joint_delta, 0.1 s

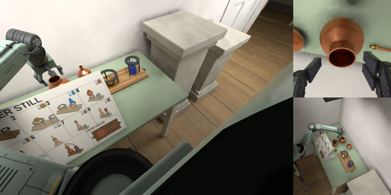R joints -49 100 90 86 -82 -76 -53, 885 83 130, 37 9 -92, -25 97 0, 81. Torso joints 608. Base. Camera 216 -43 589, 48 -35 -81, -58 -81 0

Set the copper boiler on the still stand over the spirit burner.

R500495515504506515496500 T499 B500500500
